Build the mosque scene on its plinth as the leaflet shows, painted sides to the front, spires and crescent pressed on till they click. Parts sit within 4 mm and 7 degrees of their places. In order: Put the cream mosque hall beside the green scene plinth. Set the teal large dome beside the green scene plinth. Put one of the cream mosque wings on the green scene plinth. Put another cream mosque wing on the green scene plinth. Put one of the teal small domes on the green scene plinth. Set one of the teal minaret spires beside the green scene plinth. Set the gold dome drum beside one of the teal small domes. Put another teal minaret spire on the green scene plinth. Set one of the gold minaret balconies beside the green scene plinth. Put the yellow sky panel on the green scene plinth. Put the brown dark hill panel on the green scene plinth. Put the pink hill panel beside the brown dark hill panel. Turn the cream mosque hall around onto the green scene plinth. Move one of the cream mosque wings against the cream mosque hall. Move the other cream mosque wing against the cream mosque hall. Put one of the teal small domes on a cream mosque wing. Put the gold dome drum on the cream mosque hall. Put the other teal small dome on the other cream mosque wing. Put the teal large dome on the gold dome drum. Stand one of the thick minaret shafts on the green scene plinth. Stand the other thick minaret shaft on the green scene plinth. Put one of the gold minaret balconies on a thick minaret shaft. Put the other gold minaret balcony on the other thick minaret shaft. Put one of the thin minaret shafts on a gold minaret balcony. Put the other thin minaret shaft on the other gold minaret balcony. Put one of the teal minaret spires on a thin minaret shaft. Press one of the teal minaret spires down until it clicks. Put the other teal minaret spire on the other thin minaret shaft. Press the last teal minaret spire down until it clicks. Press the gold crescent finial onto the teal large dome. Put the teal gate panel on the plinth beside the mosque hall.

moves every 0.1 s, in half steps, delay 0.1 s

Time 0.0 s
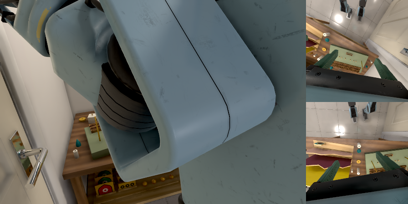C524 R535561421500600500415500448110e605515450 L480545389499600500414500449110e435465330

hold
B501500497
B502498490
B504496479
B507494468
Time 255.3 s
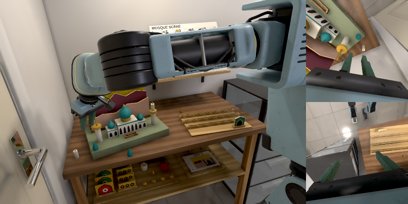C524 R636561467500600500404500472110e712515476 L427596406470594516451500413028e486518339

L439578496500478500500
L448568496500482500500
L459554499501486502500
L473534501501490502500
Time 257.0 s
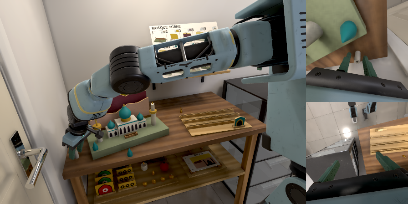C524 R636561467500600500404500472110e712515476 L413625405467594511467500406036e484529363

hold
hold
L500500500500500500464
hold
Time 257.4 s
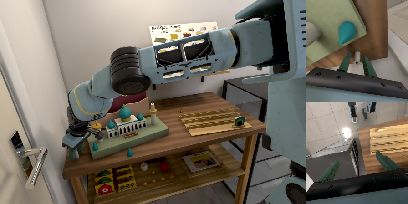C524 R636561467500600500404500472110e712516476 L413625405468594511467500406035e484529364

hold
hold
hold
hold
L505470502
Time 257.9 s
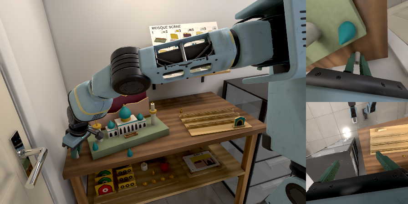C524 R636561467500600500404500472110e712515476 L413625405468594511467500406016e484529364

L509438504
L516416509
L525406514
L533402519502498499500
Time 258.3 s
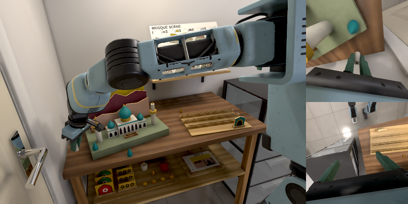C524 R636561467500600500404500472110e712515476 L415611407467594511467500406016e483521353

L540404524
L545408530
L551412532499500498500
L554422535
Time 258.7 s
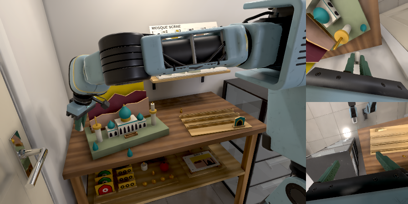C524 R636561467500600500404500472110e712516476 L424590412467594512467501405016e485518343

L555440536
L544480529
L527516517
L513522507
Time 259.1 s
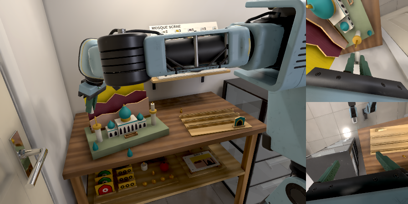C524 R636561467500600500404500472110e712515476 L434581418467594512468500405016e485517342

L504510503
hold
hold
hold
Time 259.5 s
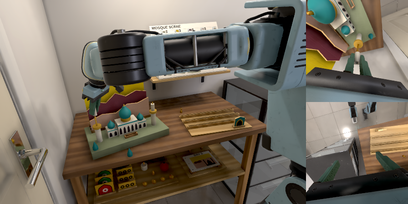C524 R636561467500600500404500472110e712515476 L435583419468594512468500405016e485518343

L498504501
L496506502
L496508502
L498508501
L500508500
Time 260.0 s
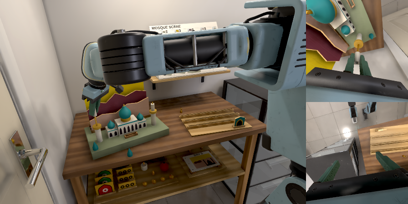C524 R636561467500600500404500472110e712515476 L435585419468594512467501405016e485518344

L500508500
L500508500
L500506500
L500506500
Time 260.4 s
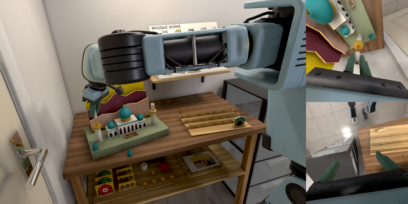C524 R636561467500600500404500472110e712516476 L435587419468594512467500405016e485518344

L500506500
hold
hold
hold
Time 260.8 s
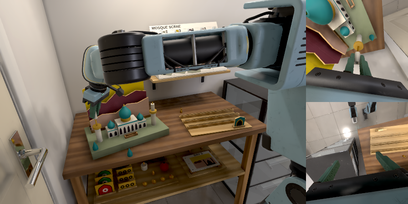C524 R636561467500600500404500472110e712516476 L435587419468594512468500405016e484518344

L500518500
L500534500
L500538500
L500530500
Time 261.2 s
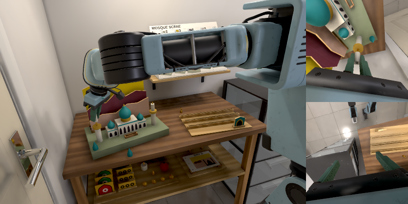C524 R636561467500600500404500472110e712516476 L435593419468594511468500405016e484518346

L500520500
L502512499
L500506500
L500502500
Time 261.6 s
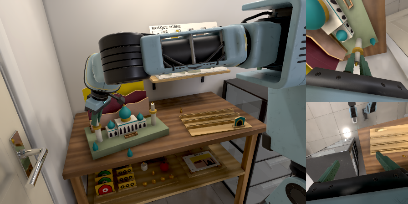C524 R636561467500600500404500472110e712515476 L435596419468594512468501405016e484519347

hold
hold
L500500500500500500512
hold
hold
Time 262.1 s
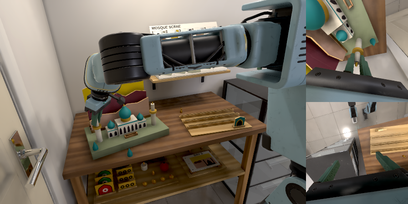C524 R636561467500600500404500472110e712516476 L435596419468594512467501405026e484519347

hold
L500484500
L500454500
L499432498501494497500
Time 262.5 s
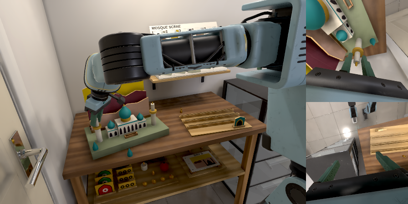C524 R636561467500600500404500472110e712516476 L435594419468594512467500405028e484518345

L499426498502486495500
L490440494501476493500
L476466485501468488500
L476494476502464487500
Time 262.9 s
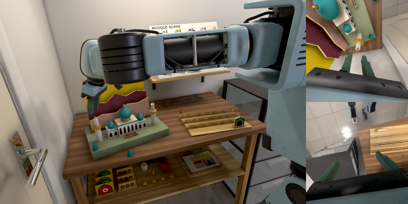C524 R636561467500600500404500472110e712515476 L434581418470595509477502403028e484517344

L488516464502464487500
L504528455501464488500
L512532453501464488500
L513534457502464487500
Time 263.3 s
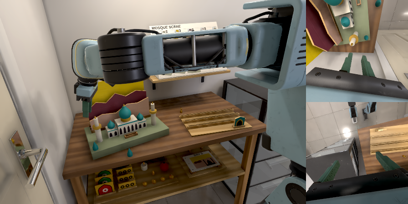C524 R636561467500600500404500472110e712516476 L432583410478598503508505400028e485517343

L514536463502464487500
L511542469502464487500
L509548479502464487500
L507550492502464487512
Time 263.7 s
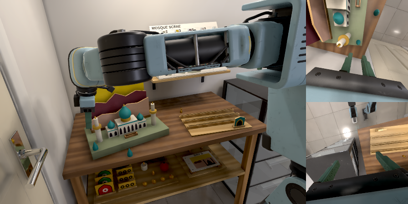C524 R636561467500600500404500472110e712515476 L434592402487599500535505406028e485518342

L503552501503464489500
L500550509502466490500
L499546516501466488500
L498534517503474492500e494504539
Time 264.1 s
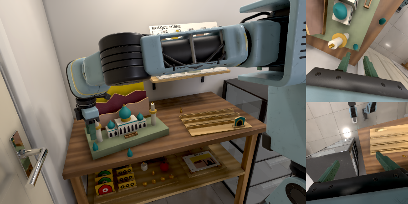C524 R636561467500600500404500472110e712515476 L435603403496600499559502419040e484520350

hold
hold
hold
hold
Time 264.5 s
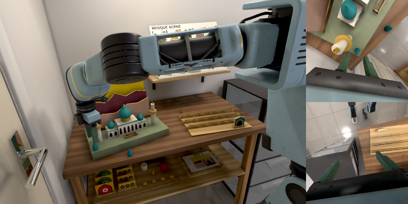C524 R636561467500600500404500472110e712516476 L434606405499600500565501424040e483520352

L500528500501500497500
L500552500500500496500
L500554500
L500542500
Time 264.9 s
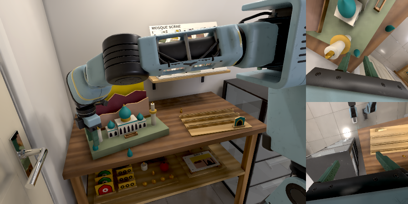C524 R636561467500600500404500472110e712516476 L435613405501600500565500424040e483522357

L500524500
L500512500
hold
hold
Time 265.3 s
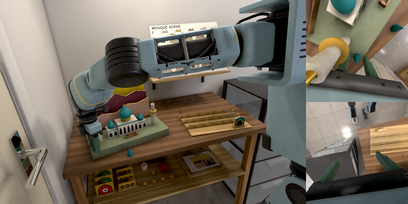C524 R636561467500600500404500472110e712516476 L435618405501600500565500424040e483523359

L500500500500500500460
hold
hold
hold
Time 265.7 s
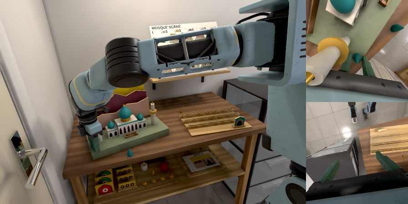C524 R636561467500600500404500472110e712516476 L435618405501600500565500424021e483523359

hold
hold
L500472500
L501440502
L501414502
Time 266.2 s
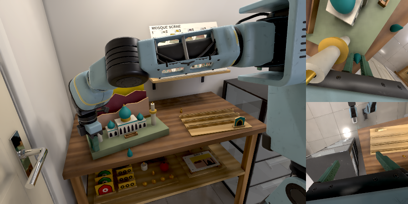C524 R636561467500600500404500472110e712516476 L434614405500600500565500424021e483521356

L501404502
L501400511
L502402521
L503420544
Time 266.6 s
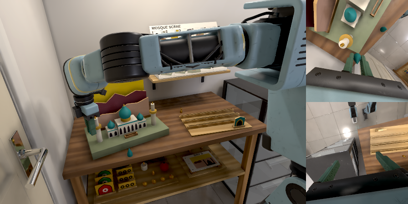C524 R636561467500600500404500472110e712516476 L435593406500600501565500424021e484518349

L505446561
L503484557
L501510540
L500516518
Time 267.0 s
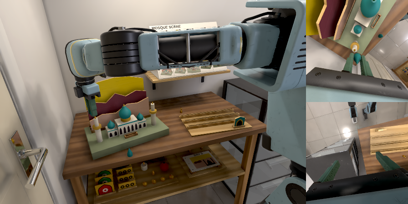C524 R636561467500600500404500472110e712516476 L436584417501600500565499424021e483517358

L501506506
hold
hold
hold
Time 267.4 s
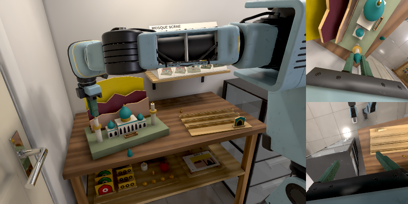C524 R636561467500600500404500472110e712516476 L436586419500600500565500424021e483517359

L499502498
L499506498
L499508498
L500508500
L500508500
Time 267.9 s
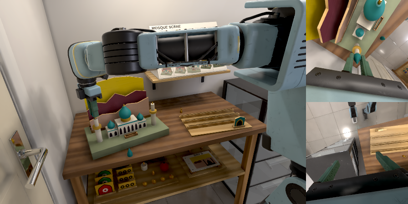C524 R636561467500600500404500472110e712516476 L436587419501600500565500424021e483517359

L498508501
L498506501
L500506500
L500508500
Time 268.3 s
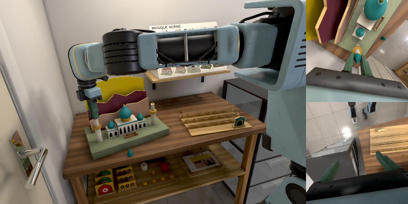C524 R636561467500600500404500472110e712516476 L435589419500600500565500424021e483518359

L500508500
hold
hold
L500502500500500500512
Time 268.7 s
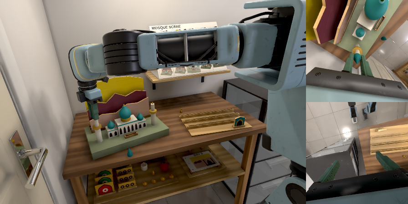C524 R636561467500600500404500472110e712516476 L435590419500600500565500424021e483518359

hold
hold
hold
L502496499
L502480499
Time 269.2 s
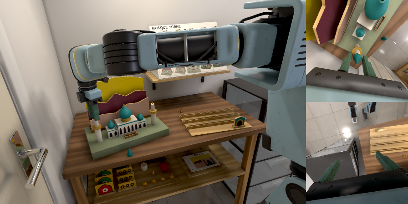C524 R636561467500600500404500472110e712516476 L435590419500600500565500424033e483518359

L500462500
L500456500
L502462499500500500467
L504478498
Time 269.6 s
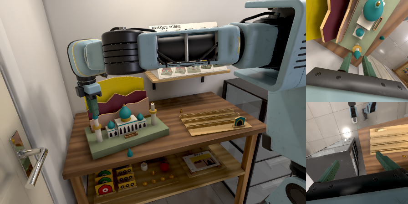C524 R636561467500600500404500472110e712516476 L436582419500600500565500424033e483517357

L504494495
L504500495
hold
L500504500
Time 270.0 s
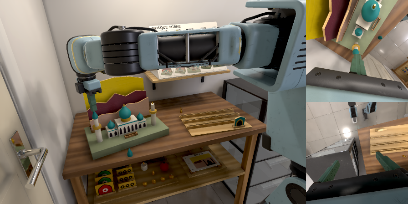C524 R636561467500600500404500472110e712516476 L436580418500600500565500424000e483516356

L500510500
L500512500
L500514500
L499520498
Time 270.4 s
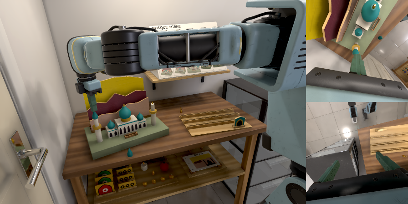C524 R637561467500600500404500472110e712516476 L437581418500600501565500424000e483516356

L499522498
L499522498
hold
hold
L499510498
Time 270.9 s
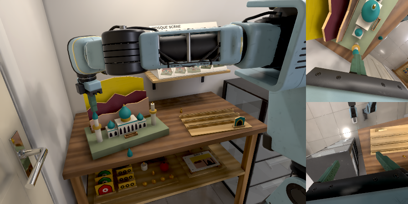C524 R637562467500600500404500472110e712516476 L437581418500600501566501424000e483517356

L497500499499502498537
L496498502e498492505
L495502507500500500500
L496518505
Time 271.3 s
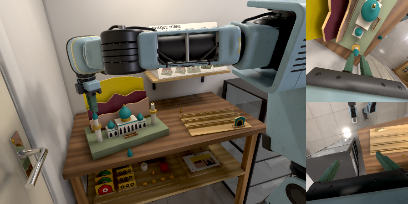C524 R636561467500600500404500472110e712516477 L436581419500600501565500424034e483516357

L498540501
L497544499
L497536499
L500520500
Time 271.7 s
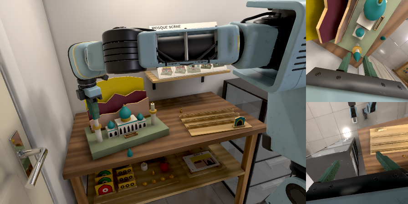C524 R636561467500600500404500472110e712516476 L435588419500600500565500424037e483517359

hold
hold
L499500498500500500463
hold
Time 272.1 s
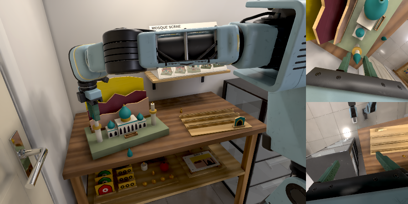C524 R636561467500600500404500472110e712516476 L435590419500600500565500424033e483517359

hold
hold
hold
L500498500
L500496500
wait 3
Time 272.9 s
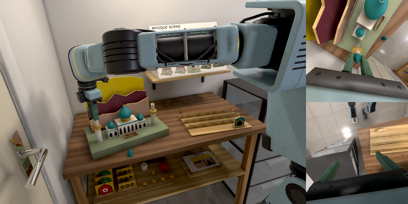C524 R636561467500600500404500472110e712516476 L435590419500600500565500424021e483517359

L500500500
hold
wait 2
L502500499500500500512
hold
